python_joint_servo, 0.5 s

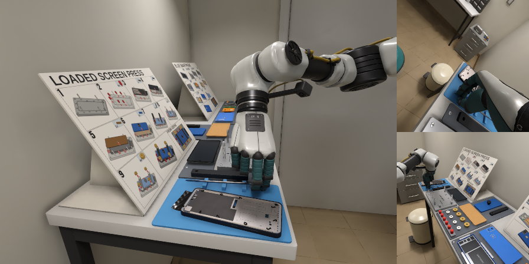R joints 13 67 91 90 -74 -49, 446 -496 14, -2 -8 -100, 67 74 -7, 1, tips 15 38 124, 24 54 125, 6 54 125, -10 43 56, -22 42 51. Torso joints 273. Base. Camera 731 -255 240, -51 -80 -31, -83 55 -6
arm.servo_j([0.233, 1.166, 1.589, 1.569, -1.296, -0.863])
arm.gripper.move(0.001)
arm.move_thumb(0.015, 0.038, 0.124)
arm.move_index(0.024, 0.054, 0.125)
arm.move_middle(0.006, 0.054, 0.125)
arm.move_ring(-0.010, 0.043, 0.056)
arm.move_little(-0.022, 0.042, 0.051)
torso.move(0.273)
base.move(0.000, 0.000, 0.000)

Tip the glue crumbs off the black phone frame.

arm.gripper.move(0.011)
arm.move_thumb(0.015, 0.034, 0.124)
arm.move_index(0.024, 0.060, 0.125)
arm.move_middle(0.006, 0.059, 0.125)
arm.move_ring(-0.010, 0.041, 0.063)
arm.move_little(-0.021, 0.039, 0.057)
